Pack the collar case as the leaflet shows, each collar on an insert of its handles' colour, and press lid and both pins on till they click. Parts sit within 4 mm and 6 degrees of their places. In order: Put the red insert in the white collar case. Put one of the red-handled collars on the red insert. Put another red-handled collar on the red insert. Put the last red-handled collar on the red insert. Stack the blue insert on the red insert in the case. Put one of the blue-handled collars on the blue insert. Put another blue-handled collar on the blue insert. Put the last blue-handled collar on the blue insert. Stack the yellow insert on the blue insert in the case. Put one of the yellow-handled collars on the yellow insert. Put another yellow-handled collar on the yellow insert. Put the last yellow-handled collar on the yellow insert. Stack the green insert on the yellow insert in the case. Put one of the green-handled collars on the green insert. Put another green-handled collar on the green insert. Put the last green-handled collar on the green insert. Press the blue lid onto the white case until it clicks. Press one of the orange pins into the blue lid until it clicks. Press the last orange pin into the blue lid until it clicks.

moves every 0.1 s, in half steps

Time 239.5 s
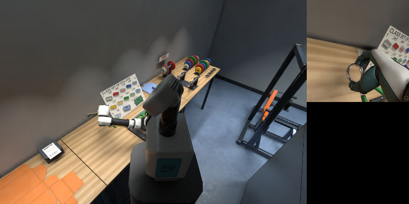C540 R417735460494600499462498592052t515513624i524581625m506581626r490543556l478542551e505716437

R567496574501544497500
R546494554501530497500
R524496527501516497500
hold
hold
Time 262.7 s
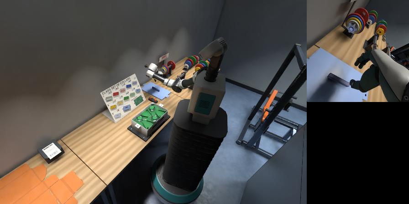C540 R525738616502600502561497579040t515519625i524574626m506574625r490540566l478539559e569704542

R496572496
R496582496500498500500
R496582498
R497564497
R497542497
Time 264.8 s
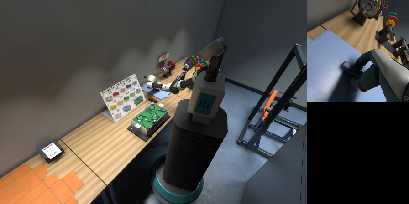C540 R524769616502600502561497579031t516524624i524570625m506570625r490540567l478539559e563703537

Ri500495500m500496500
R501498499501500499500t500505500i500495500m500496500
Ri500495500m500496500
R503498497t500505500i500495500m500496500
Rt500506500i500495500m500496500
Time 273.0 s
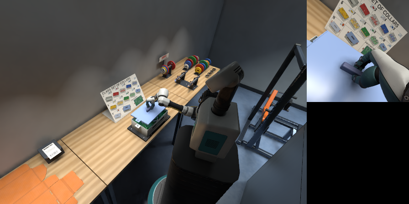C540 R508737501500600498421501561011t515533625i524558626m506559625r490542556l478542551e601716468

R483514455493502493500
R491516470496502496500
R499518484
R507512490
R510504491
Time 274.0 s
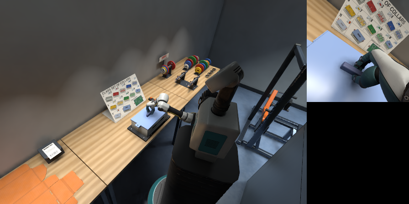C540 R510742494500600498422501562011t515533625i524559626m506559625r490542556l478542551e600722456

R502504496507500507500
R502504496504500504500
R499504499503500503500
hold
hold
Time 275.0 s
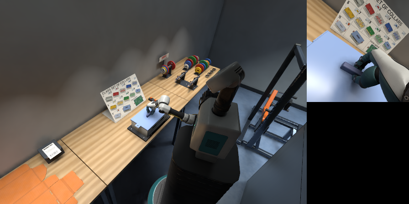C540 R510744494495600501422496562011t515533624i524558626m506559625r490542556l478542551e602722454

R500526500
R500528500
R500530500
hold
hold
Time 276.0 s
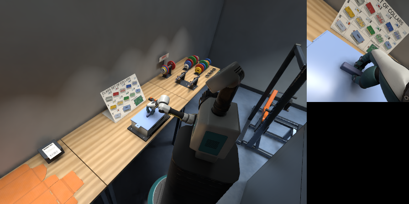C540 R510744494496600500422497562011t515533624i524558626m506559625r490542556l478542551e602722454

R500486497
hold
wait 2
R499490499t501510497i499495498m500496498
Rt500499500i500499500m500499500
R500492497t500498500i500502500m500502500
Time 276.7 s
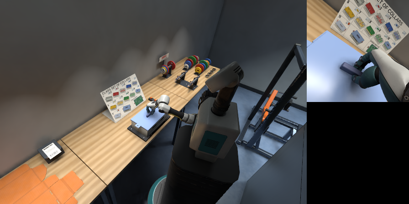C540 R510743494496600500422497562012t515532625i524559626m506559625r490542556l478542551e602722454

Rt500496500i500505500m500505500
Rt500491500i501513500m500511500r500499502l500499501
Ri500512499m500510500r500497503l500500503
Ri500508499r500499506l500499504
Rt500499499r500499504
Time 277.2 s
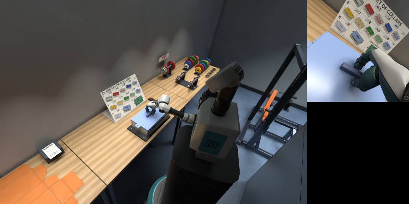C540 R510743494496600500422497562034t514522625i524571625m506571625r490540560l478541554e602722455

Rr500500503l501498505
Ri500499500r500500502l501498503
Rr500500502l501499503
Rr500500502
Rr500500502l500500501
R499500499l500500501
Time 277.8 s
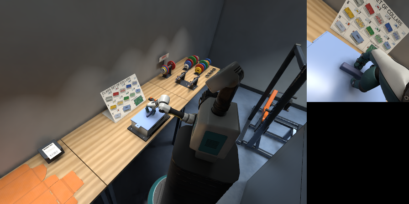C540 R510743494496600500422497562033t515522624i524571625m506571625r490540565l479539559e602722455

R499496499r500500502
R499486499
R499468499
R497446497
R497434497
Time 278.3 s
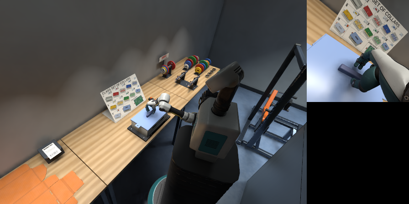C540 R510737494496600500422497562033t515522624i524571625m506571625r491540566l479539560e601721457

R500438497
R500456497
R499478499
hold
hold
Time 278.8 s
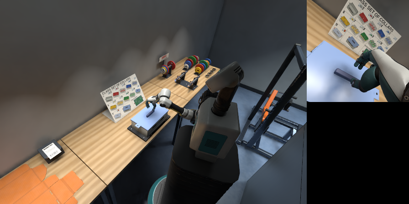C540 R510729494496600500422497562033t515522624i524571625m506571625r491540566l479539560e599720462

R502496517
R507496543
R513498573
R517500593
R520498607
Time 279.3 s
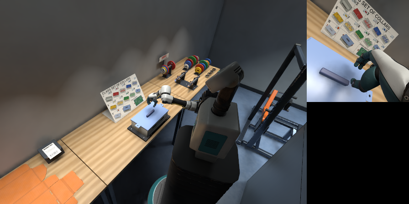C540 R512729508497600500422497562033t515522624i524571625m506571625r491540566l479539560e609705481

R519496613503500500500
R518494614
R518496614
R518496617
R519496618
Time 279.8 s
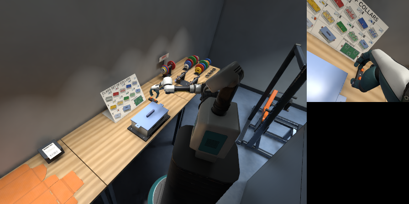C540 R517729538497600501421497562033t515522624i524571625m506571625r491540566l479539560e616677499

R519496618501498499500
R521500614
R517518593
R513540567503500500500
R506568533
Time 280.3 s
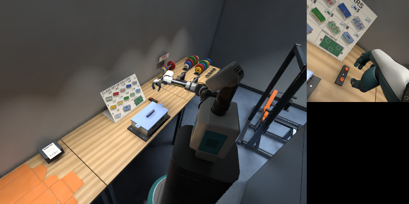C540 R522731563497600501421497561033t515522624i524571625m506571625r491540566l479539560e606683499

R501586507
R499596496
R499596496
R499578496
R500556494
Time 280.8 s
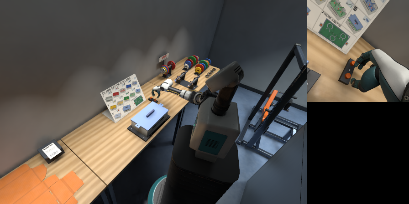C540 R522755566497600502421497561033t515522624i524571625m506571625r491540566l479539560e596697491

R502528496
hold
R500496497
hold
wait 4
R502494496
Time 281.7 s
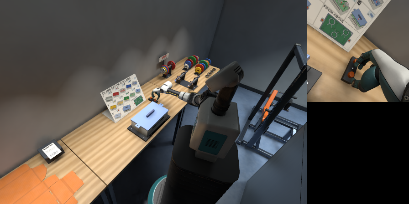C540 R522760566497600502421496561033t515522624i524571625m506571625r491540566l479539560e594698490

hold
hold
hold
R501502499i500501500
R500510500t501505500i499498500m500498500r500500499l500500499
R499520499t500504500i500496500m500496500l501500500
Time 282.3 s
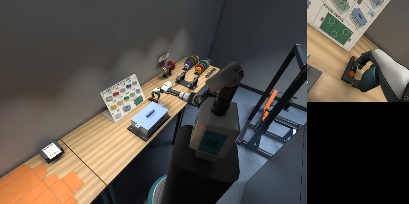C540 R523761566497600502421496561033t515523624i524571625m506571625r491540566l479539560e594698490

R499526496t501504500i500498500m500498500l500500499
R500524497t501509498i500495499m500495498r500501498l500500498
R500516497t500501500i500499500m500499500r499500500l500500501
Rt500506499i499497500m500496499r499500499l500500499
Rt500498501i500501501m500501501r500500501l500500501
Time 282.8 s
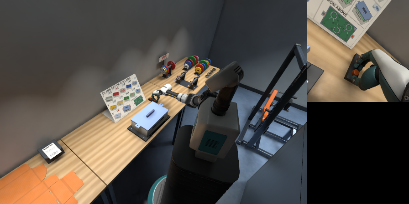C540 R522766566497600502421497561021t515530623i523566625m506566625r490540565l479539559e590700488

R501496499t500496501r500500501
Rt500501501i501496500m500497501
Ri500495500
Ri500495500m500495500
Rt499504500i500495500m500495500
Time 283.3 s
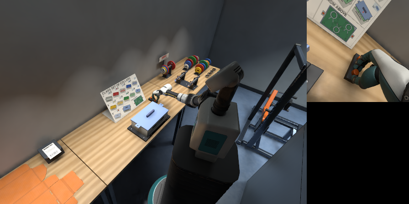C540 R522766567497600502421496561015t516532624i524562626m506562625r490540566l478539559e589700488

Rt499504500i500495500m500495500
Rt500499500i500499500m500495500
Rt501503499i499498499m500499499
R502496496t501511497i499495498m500497498r500500498l500500499
Rt501515496i499494498m500496498r500500497l501500497
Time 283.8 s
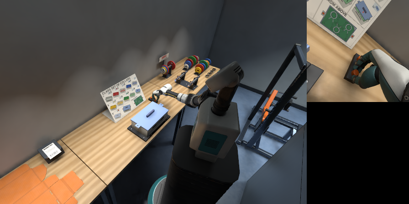C540 R522766566497600502421496561013t515531625i524560626m506559625r490540566l478539559e590700488

Rt501513496i499494498m499495498
Rt501513496i499493498m499494498r500500497l501501497
Rr500500497
Rm500494497l500500498
Rt502513496i498492497r500500497l500500498
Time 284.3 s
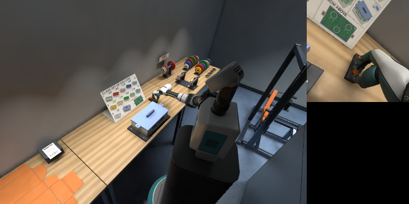C540 R522766566497600502421496561010t515534624i524560626m506558625r490540561l479540555e590700488

Rl500500498
R500494497m500495498r500501497l500501498
R500488497l500501498
R500476497
R502452496r500501499l500501499
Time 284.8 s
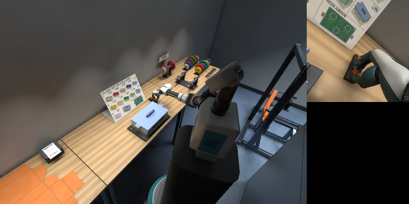C540 R522765567497600502421496561010t515534624i524560625m506558625r490541557l478541552e591700488

R502426496
R501398499
R502380496t501515495i498491497r500501499
R500374492500498500500t502517494i498490497m500494497
R495384480500494500500m500493497r499501499
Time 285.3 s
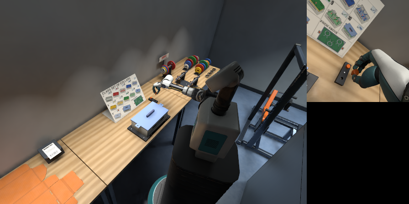C540 R522740566497600503421496561010t515534624i524560625m506558625r490542556l478542551e603689496

R484418450497486500500r499501499
R472452417497476500500
R463480392500470500500
R458492378500466500500
R458498375499466501500
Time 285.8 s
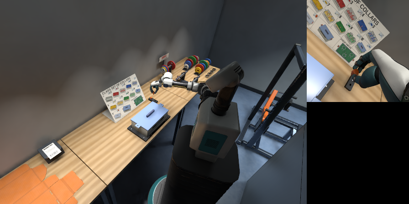C540 R516728548497600503411496546010t515534624i524560626m507558625r490543556l478542551e612679500

R458498375497464500500
R456498375499464499500
R456496378500464500500t501514495m499494497
R457496376499464501500t501513496i499491497m499495498
R457498377499464501500t501511496i499492497
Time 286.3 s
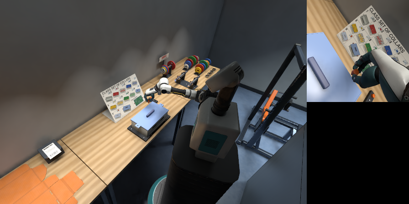C540 R504728514496600501401496513010t515534624i524560626m506558625r490543556l478542551e607694492

R456498375500464500500m500496498
R457498376500466500500
R457496377499466499500t502512496i498493498
R457496377499464499500
R455496378500464500500t502514496i498492498m500495498
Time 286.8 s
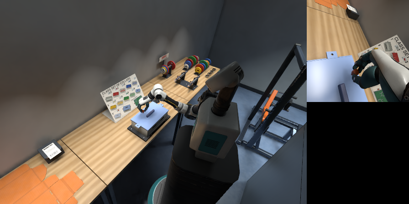C540 R493728482496600499402496482010t515534624i524560626m506558625r490543556l478542551e586716468

R460502382500466500500i498491497
R467514405500474500500
R479526433500482500500t502514496
R489532464500490500500
R498530489t502515495m500494498
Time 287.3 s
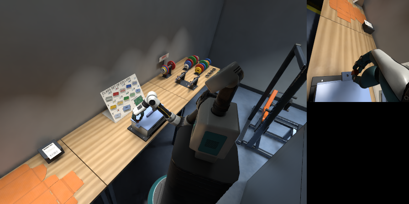C540 R486733461497600499408496462010t515534624i524560626m506558625r490543556l478542551e572723444

R501518499i498490497
R501506499t502516495
Rm500494497
hold
hold
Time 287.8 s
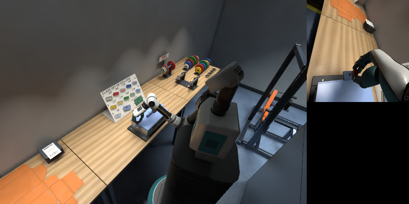C540 R486736461496600499408496462010t515534624i524560626m506558625r490543556l478542551e573723443

R500500497
R500506497
R499512496
R497516497
R497516497
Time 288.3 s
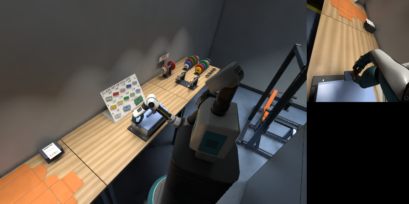C540 R486739461497600499408496462010t515534624i524560626m506558625r490543556l478542551e573723442

R500514497
R500510497
R501506499
R500504497i498489496
hold
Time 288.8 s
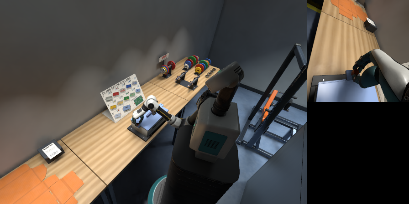C540 R485741461496600499408496462010t515534624i524560626m506558625r490543556l478542551e574724442

hold
Ri498490496
hold
R500502497t503519493i498489496m499493497
R500508497
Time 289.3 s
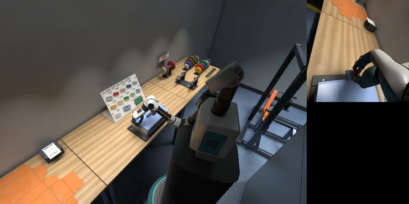C540 R485741461496600499408496462009t515534624i525559626m506558625r490543556l478542551e574724442

R500514497
R500520497
R502522496
R502524496
R500522497i497488495
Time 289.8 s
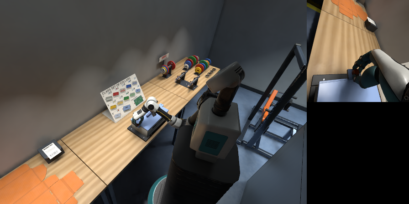C540 R486744461496600499408496462009t514535624i525559625m505558625r490543556l478542551e575724441

R499518496
Ri497490496m500492496
hold
hold
R499510496
R499504496
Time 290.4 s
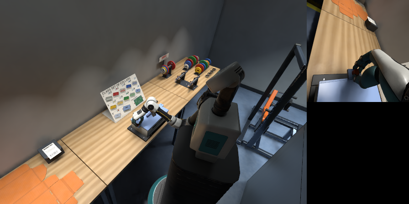C540 R485744461496600499408496462009t514535624i524559625m505558624r490543556l478542551e575724441

R499498496
R500492497
hold
R500492494
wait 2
Rt501510497i499495498m500496498
R499494496t500501500i501500500m500499500
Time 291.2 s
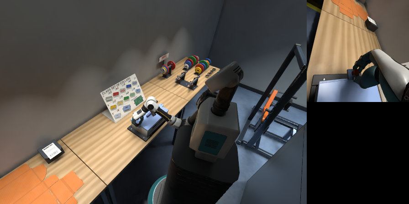C540 R486744461497600499408497462010t514534624i524560625m505558625r490543556l478542551e575724441

Rt500498500i500502500m500502500
Rt500496500i500504500m500504500
Rt501494500i500508500m500508500r500499502l500500501
Rt502493500i500506500m500508500r501497503l500500503
R501498499t501496500m501505500r500498506l500499504
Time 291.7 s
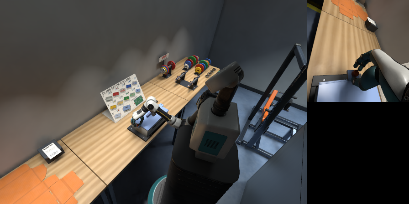C540 R485743461496600499408496462024t514527624i524567625m505566625r490541557l478542552e574724441

Rr500499504l501498506
hold
Rr500500502
R500496497t500497500i500504500m500504500r500500502
R500488497r500500502l500500501
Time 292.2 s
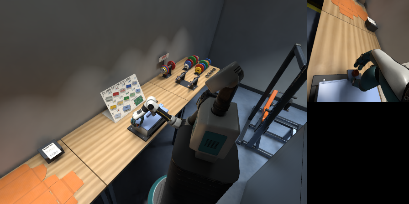C540 R485743461497600499408496462030t515524624i524569625m506569625r490540563l478540558e575724441

R501466499r500500502
R500440500r500500502
R496430520500508500500r500500502
R492436548500518500500l501499501
R487458580499530499500
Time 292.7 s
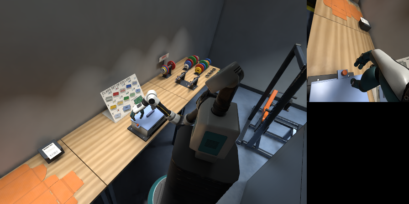C540 R484730467496600499405496469034t515522624i524571625m506571625r490540566l479539560e571722447

R484478607499540499500
R482492622500546500500
R481498627501548501500
R479498625501550501500
R479496625503550500500
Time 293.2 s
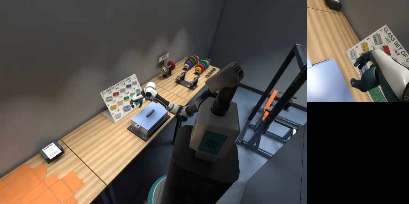C540 R479729499497600499401497510034t515522624i524571625m506571625r490540566l479539560e571714466

R479496625503548500500
R481498627503548500500
R484500610501542501500
R488498584501534501500
R494496549503522500500
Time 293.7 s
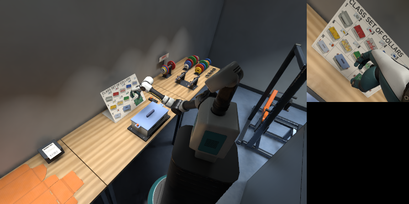C540 R475729527497600500411497545034t515522624i524571625m506571625r490540566l479539560e562705474

R498496518
hold
hold
R502498496500500500500
hold
B500497498
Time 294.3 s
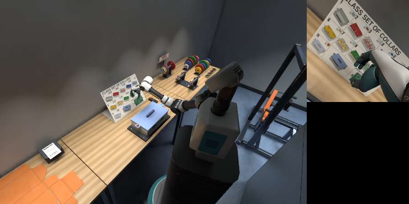C540 R475729528497600501412497547034t515522624i524571625m506571625r490540566l479539560e561704474

B501489491
B502477482
B502466474
B502459469
B502456467
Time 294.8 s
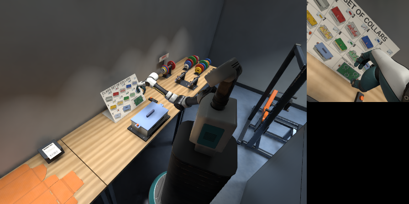C540 R489729549497600502415497553034t515522624i524571625m506571625r490540566l479539560e572704489

B502458467
B502464471
R496490486 B502472478
B501483487
hold
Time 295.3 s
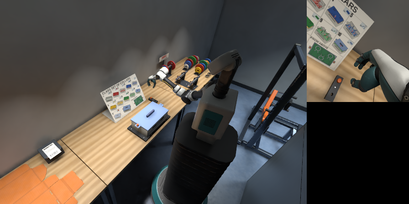C540 R510729574497600501420497561034t515522624i524571625m506571625r490540566l479539560e586704506

hold
hold
hold
hold
hold
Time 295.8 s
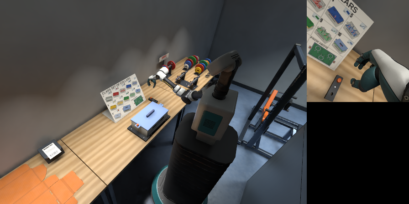C540 R511729574498600502421497561034t515522624i524571625m506571625r490540566l479539560e586704506

hold
hold
hold
hold
R502512497
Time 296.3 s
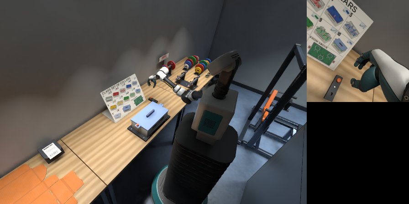C540 R511729574497600502421497561034t515522624i524571625m506571625r490540566l479539560e586704506

R504534498
R504564498
R503584500
R502600497
R502596497
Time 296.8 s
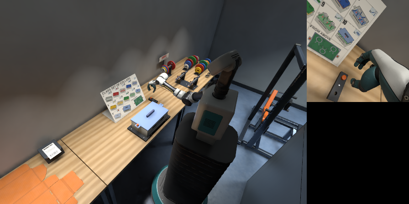C540 R511747575498600501421497561034t515522624i524571625m506571625r490540566l479539560e587707503

R501576496
R502552497
R501526498
hold
R500496497
